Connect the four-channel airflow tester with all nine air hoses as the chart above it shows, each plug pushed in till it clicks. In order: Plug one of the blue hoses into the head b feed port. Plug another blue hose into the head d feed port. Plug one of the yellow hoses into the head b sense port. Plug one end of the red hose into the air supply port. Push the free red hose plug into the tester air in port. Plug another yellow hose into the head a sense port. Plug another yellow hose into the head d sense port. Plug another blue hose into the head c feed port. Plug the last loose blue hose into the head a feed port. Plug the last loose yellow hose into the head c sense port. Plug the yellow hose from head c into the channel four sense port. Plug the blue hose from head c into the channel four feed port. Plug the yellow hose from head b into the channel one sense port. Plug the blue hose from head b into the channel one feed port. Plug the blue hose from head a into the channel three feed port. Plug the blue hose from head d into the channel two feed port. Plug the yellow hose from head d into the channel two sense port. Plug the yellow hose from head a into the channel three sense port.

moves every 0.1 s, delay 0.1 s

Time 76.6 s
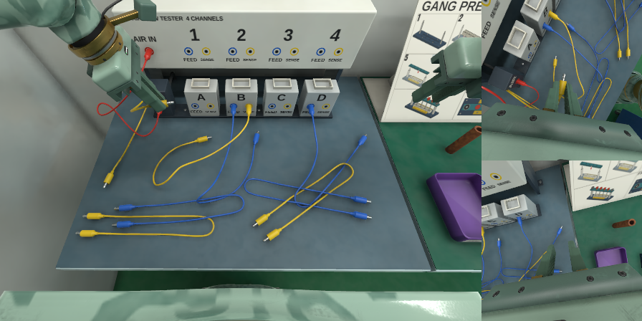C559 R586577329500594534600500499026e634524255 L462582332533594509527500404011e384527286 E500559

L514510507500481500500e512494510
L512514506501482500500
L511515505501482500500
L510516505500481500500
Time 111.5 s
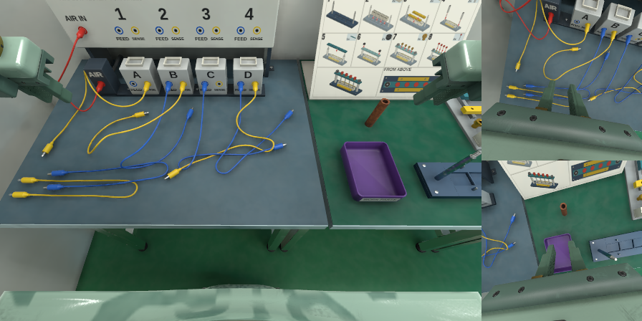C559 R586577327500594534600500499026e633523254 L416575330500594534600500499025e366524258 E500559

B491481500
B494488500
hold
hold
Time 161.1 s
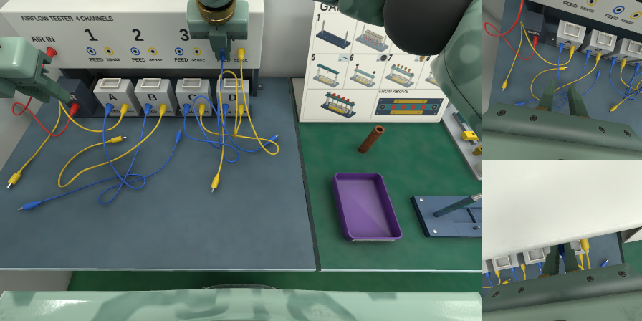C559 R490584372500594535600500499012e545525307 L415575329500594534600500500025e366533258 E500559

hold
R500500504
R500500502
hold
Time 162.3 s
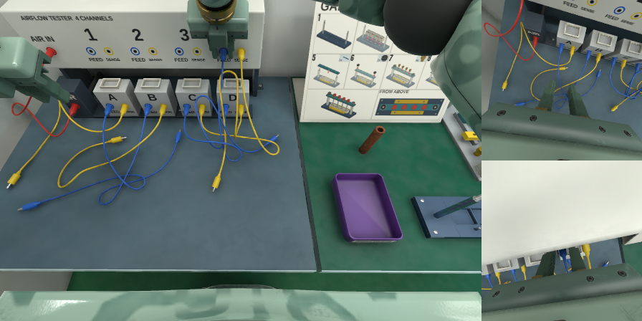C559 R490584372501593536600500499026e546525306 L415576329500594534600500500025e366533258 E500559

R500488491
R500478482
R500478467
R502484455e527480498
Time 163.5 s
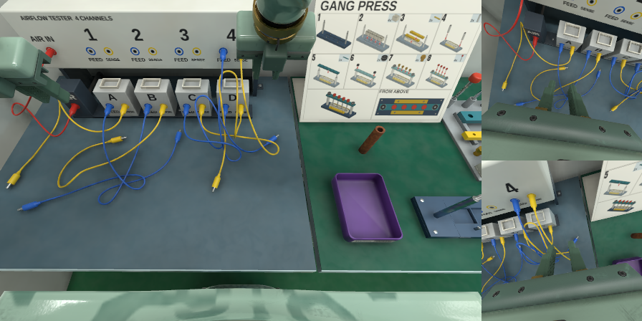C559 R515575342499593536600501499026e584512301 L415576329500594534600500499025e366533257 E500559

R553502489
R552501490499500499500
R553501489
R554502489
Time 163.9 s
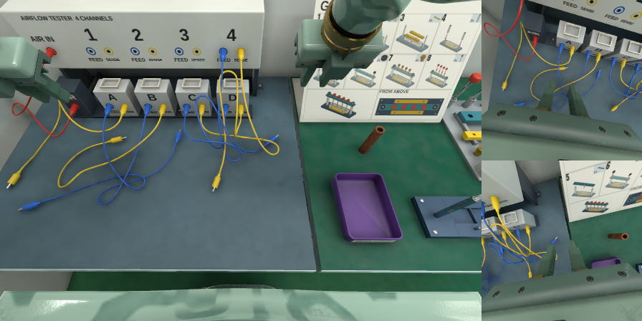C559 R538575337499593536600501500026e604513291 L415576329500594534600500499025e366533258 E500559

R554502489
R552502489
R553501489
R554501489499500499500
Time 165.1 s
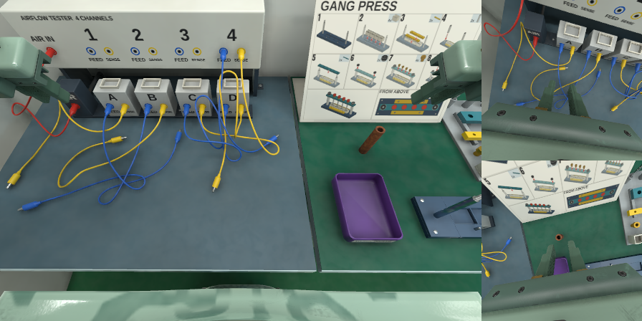C559 R585577328500594535600500500026e634525255 L415576329500594534600500500025e366533258 E500559

L504501500499499498500
L507502499498498495500
L512504498497498492500
L516505498497497490500
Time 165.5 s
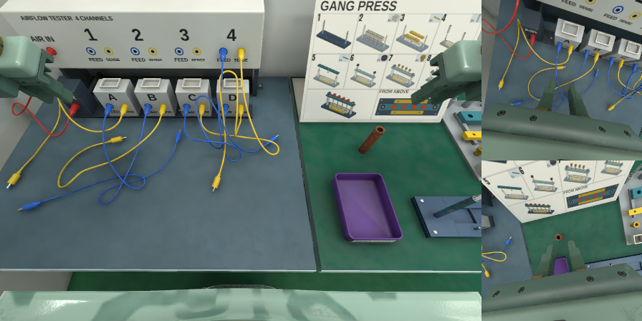C559 R585577328500594535600500500026e634525255 L417576329503594533600496501025e366533258 E500559

L521505499496495487500
L525506499494493484500
L529505498493492481500
L533503497492491479500
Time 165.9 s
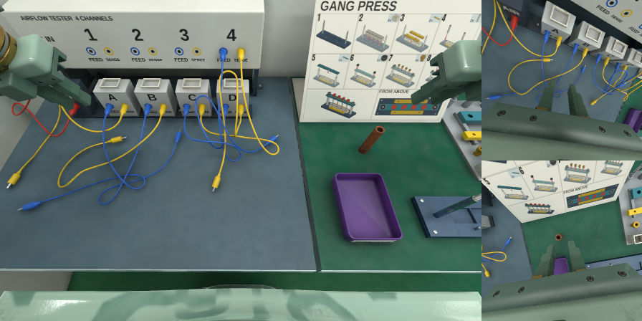C559 R585577328500594535600500500026e634525255 L426579329519594527597478509025e367535260 E500559

L536501498490488476500
L539498499487486473500e503506506
L541494501485484471500
L541490503482482469500
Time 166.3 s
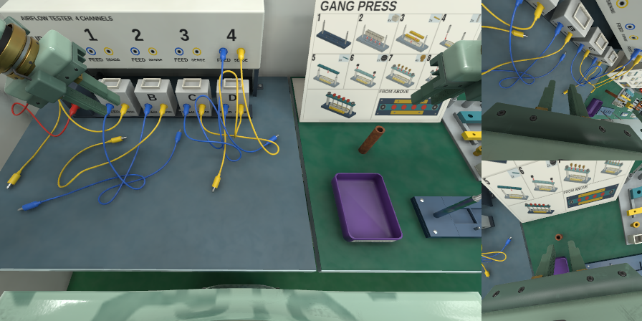C559 R585577328500594535600500500026e634525255 L441580328547586519581450530025e368538263 E500559

L539486506479479467500
L536481511475477466500
L532477517472475464500e505512507
L525477523469473463500
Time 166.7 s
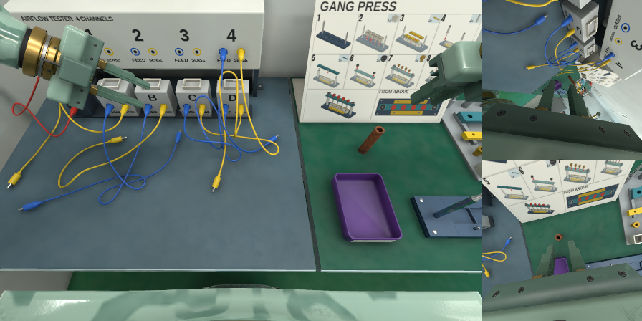C559 R585577328500594535600500500026e634525255 L460573332581557514530439573025e371545267 E500559

L517477530466471462500
L507481537462470462500
L496487544459469461500
L486496548456468460500
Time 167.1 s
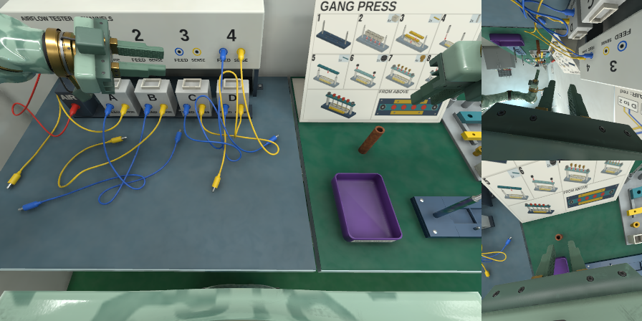C559 R585577328500594535600500500026e634525255 L465564346592520532470487594025e373553269 E500559

L477507550454468459500
L470515547455468458500
L467518543455468458500
L470514534457471459500
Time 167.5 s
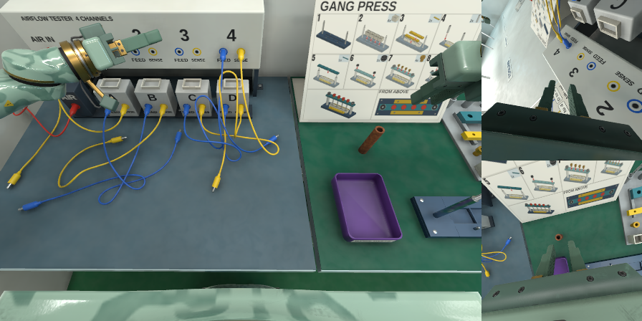C559 R585577328500594535600500500026e634525255 L457566365578502563449561561025e376560269 E500559

L476507525460472459500e505510501
L482503516463474462500e505510501
L479510514463476467500e505508502
L472520512464477474500e504506502
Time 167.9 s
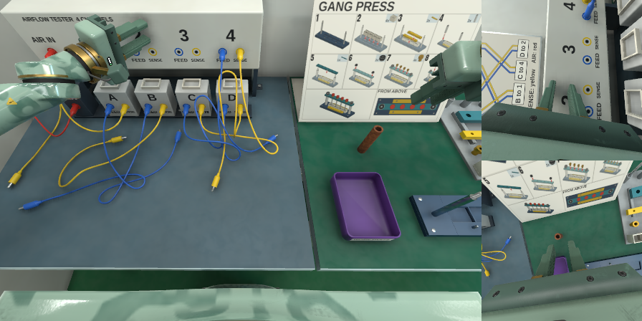C559 R585577328500594535600500500026e633525256 L448569375551509585490599496026e377565270 E500559

L459535512464476482500e503504502
L449549509463477488500e502504501
L498503507502502501500e500500500 B500500500
L505498507505503501500 B500500499
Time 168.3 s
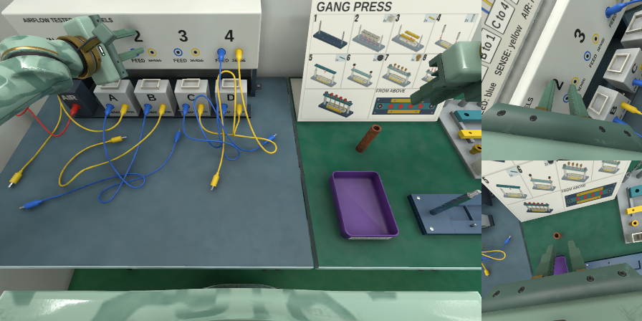C558 R585577328500594535600500500026e633525257 L441575374536533587523587457026e377567270 E500559

hold
L505497506
hold
L503498501
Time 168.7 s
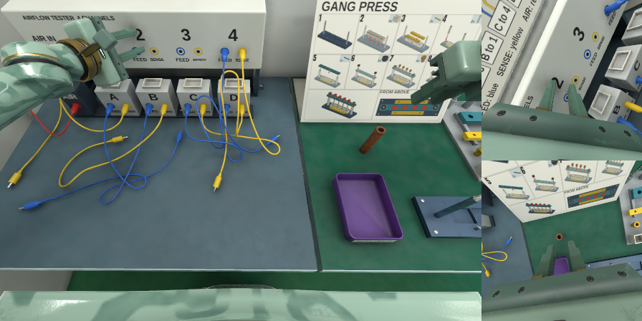C559 R585577328500594535600500500026e634525255 L443574373537530588522589460024e378567268 E500559

L504498485
L503499470499501501500
L498502464494501500500
L495506468488500499500
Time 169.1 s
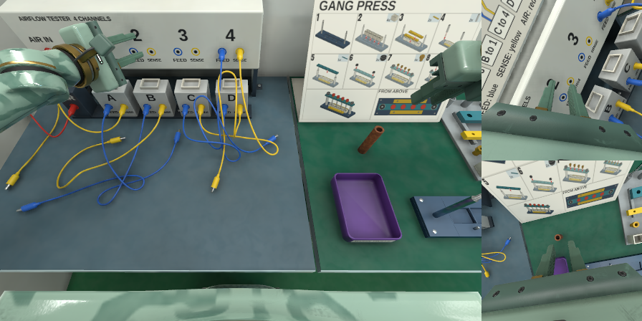C559 R585577328500594535600500500026e634525255 L443574366537531588522589460025e375567263 E500559

L493509476484499499500
L492511481481499499500
L491513483480499499500
L489513484480500499500
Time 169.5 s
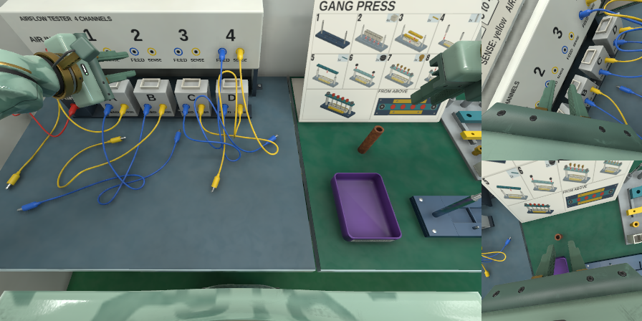C559 R585577328500594535600500500026e634525255 L440578355537548579524578442025e370559259 E500559

L488514486481500499500
L487515487480499500500
L488515488480499500500
L487515489480499500500
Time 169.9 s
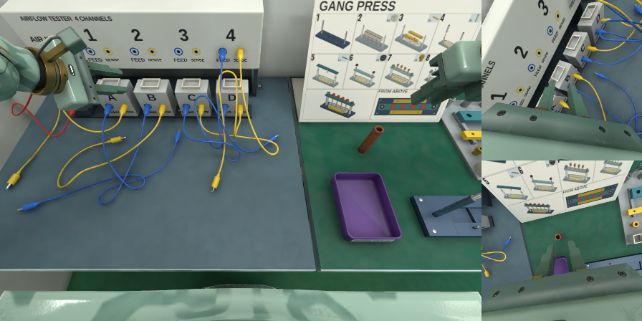C559 R585577328500594535600500500026e634525255 L435584349537569563526557422025e369554259 E500559

L487514490481499500500
L487514490481499501500
L487515490480499501500
L486514490480498501500
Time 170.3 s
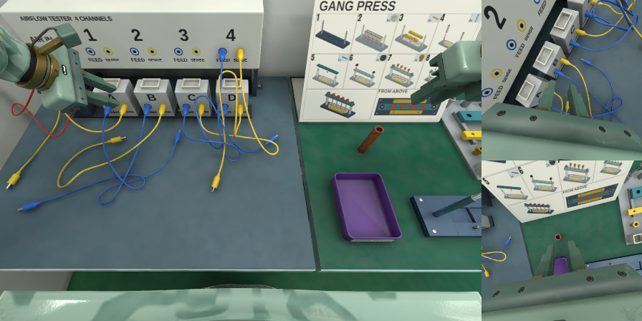C559 R585577328500594535600500500026e634525255 L430591345536584541527533409025e370552262 E500559

L486514490481498502500
L484515488482499502500
L479520487487499501500
L477522488492499501500
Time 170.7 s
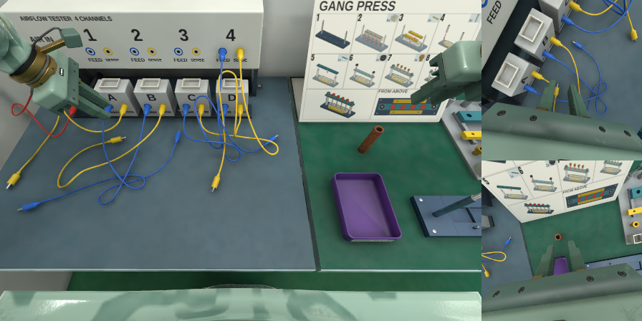C559 R585577328500594535600500500026e634525255 L423597340534593516529506404025e372552267 E500559

L486514492
L496504497
hold
hold
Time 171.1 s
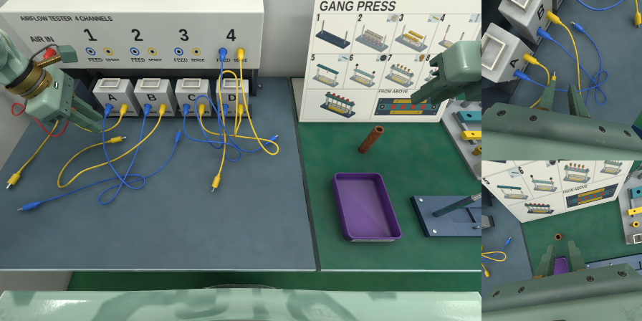C559 R585577328500594535600500500026e634525255 L417603337533594509529499404025e371553265 E500559

L507500502500500500494
L513500504
L513504504
L509509502500499500500
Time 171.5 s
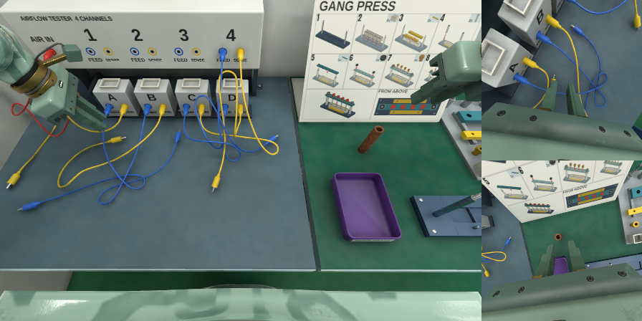C559 R585577328500594535600500500026e634525255 L420603338533594509529499404019e372554267 E500559

L505514500
L502515500
L500516500
L499517499500499500500
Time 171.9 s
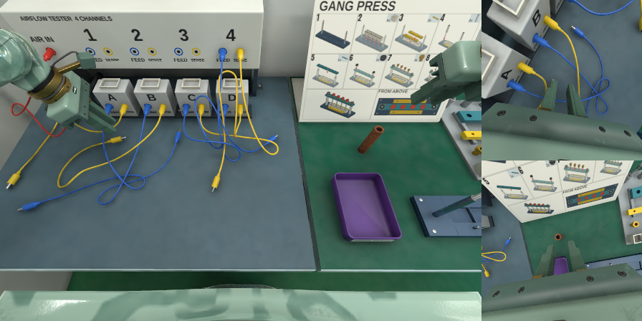C559 R585577328500594535600500500026e634525255 L423609339533594510530499405019e374556268 E500559

L500516499
L500516500
L499516501
L498514501
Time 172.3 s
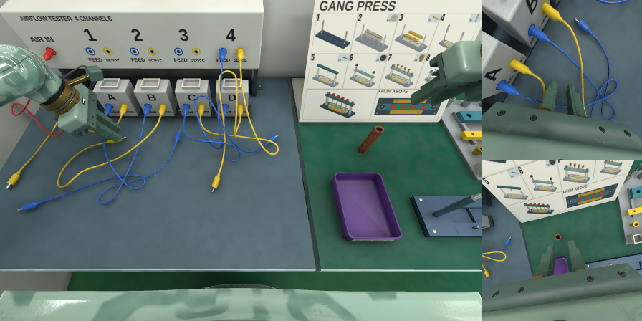C559 R585577328500594535600500500026e634525255 L423616339533594510531499405019e375559268 E500559

L495509505
L492504509
L492500509
L493499507
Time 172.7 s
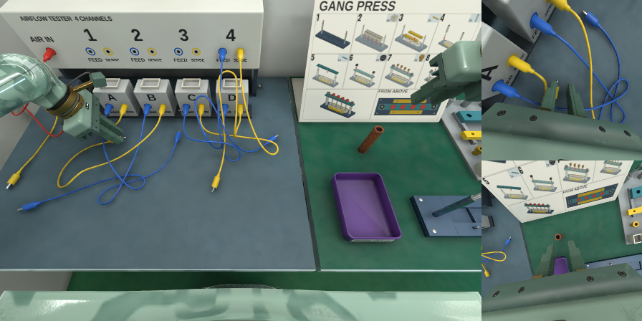C559 R585577328500594535600500500026e634525255 L421621341533594510531499405019e376561269 E500559

L496499504
hold
hold
L499504500
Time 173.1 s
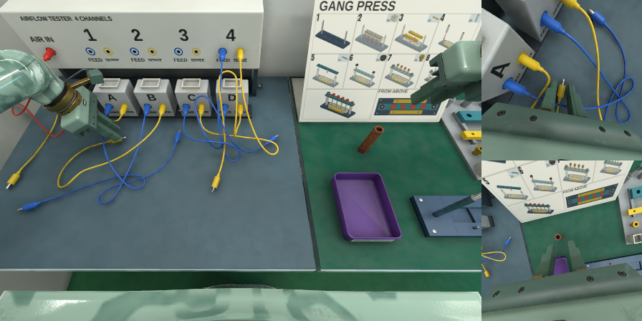C559 R585577328500594535600500500026e634525255 L419621343533594510531499405019e377561270 E500559

L498509500
L499510499
L499508499
L499504499
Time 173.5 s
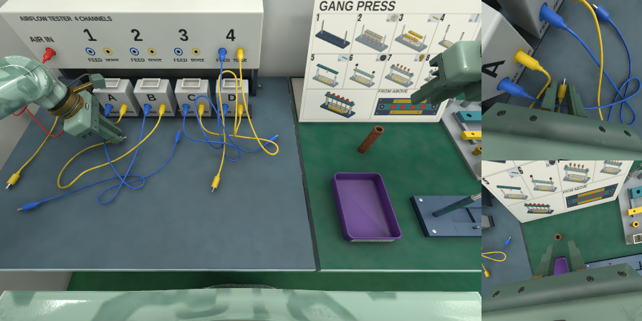C559 R585577328500594535600500500026e634525255 L418624343533594510531499405019e377563269 E500559

hold
hold
L498500498
L496499496
hold
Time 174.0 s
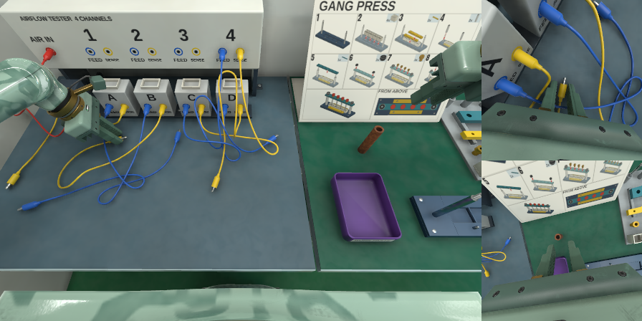C559 R585577328500594535600500500026e634525255 L418624343533594510531499405019e377563269 E500559

hold
hold
hold
L499502499
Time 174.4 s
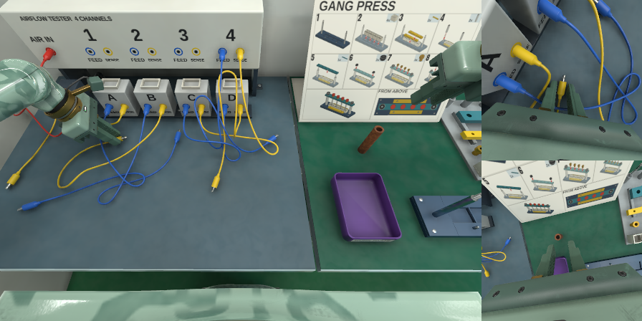C559 R585577328500594535600500500026e634525255 L417624342533594510531499405019e376563268 E500559

L499503499
hold
hold
hold
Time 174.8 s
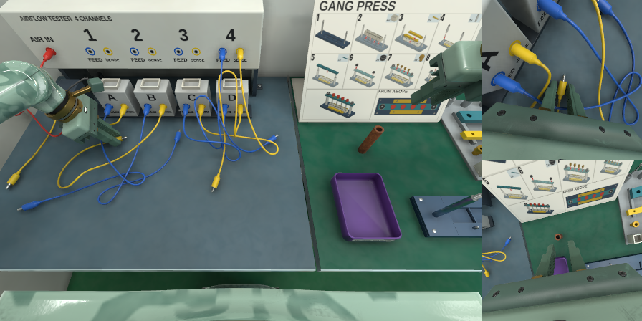C559 R585577328500594535600500500026e634525255 L417625342533594510531499405019e376563268 E500559

hold
hold
L500500499
hold
L499500499
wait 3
L500500499500500500480
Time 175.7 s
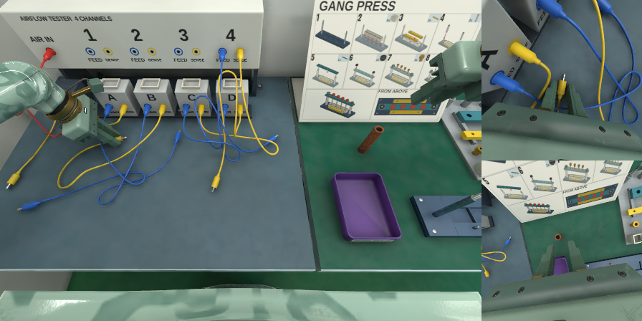C559 R585577328500594535600500500026e634525255 L417625342533594510531499405019e376563268 E500559

hold
hold
L500499500
L501498499
L504491497
